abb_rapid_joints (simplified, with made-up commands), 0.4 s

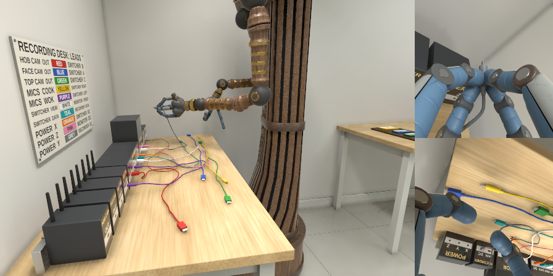R joints -18 -42 14 130 16 -60 -78, 363 -243 118, 46 16 -88, 7 97 22, 33, tips 0 -26 162, 146 0 158, 0 26 163, -146 0 157. L joints -14 -9 -24 95 -90 -27 -92, 640 -75 234, 98 -19 -9, 9 -3 100, 9, tips 0 12 177, 12 0 175, 3 -16 179, -15 3 178. Torso joints 600. Base. Camera 222 1488 436, 7 -97 -25, -100 -6 -3
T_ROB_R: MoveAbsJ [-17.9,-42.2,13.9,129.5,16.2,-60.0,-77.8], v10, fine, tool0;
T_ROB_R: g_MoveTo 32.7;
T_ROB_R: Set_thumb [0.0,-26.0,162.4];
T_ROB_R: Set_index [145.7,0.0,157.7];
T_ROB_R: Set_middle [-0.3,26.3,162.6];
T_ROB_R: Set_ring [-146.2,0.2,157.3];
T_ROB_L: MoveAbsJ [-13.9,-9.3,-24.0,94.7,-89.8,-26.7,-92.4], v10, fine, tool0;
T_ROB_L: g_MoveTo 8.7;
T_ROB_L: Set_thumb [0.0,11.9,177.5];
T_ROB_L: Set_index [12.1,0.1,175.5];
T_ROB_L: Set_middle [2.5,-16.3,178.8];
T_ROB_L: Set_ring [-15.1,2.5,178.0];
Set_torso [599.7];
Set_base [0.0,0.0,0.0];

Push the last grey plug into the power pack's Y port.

T_ROB_R: MoveAbsJ [-13.7,-41.6,12.6,125.8,7.0,-59.8,-74.7], v200, fine, tool0;
T_ROB_R: g_MoveTo 32.4;
T_ROB_R: Set_thumb [0.0,-26.1,162.4];
T_ROB_R: Set_index [145.1,0.0,158.2];
T_ROB_R: Set_middle [-0.3,25.8,162.6];
T_ROB_R: Set_ring [-146.3,0.2,157.1];
T_ROB_L: MoveAbsJ [-16.6,4.3,-29.5,81.0,-76.9,-43.9,-108.4], v200, fine, tool0;
T_ROB_L: g_MoveTo 0.0;
T_ROB_L: Set_thumb [0.0,5.0,173.7];
T_ROB_L: Set_index [4.0,0.1,170.1];
T_ROB_L: Set_middle [0.4,-1.0,170.4];
T_ROB_L: Set_ring [-1.8,0.5,170.7];
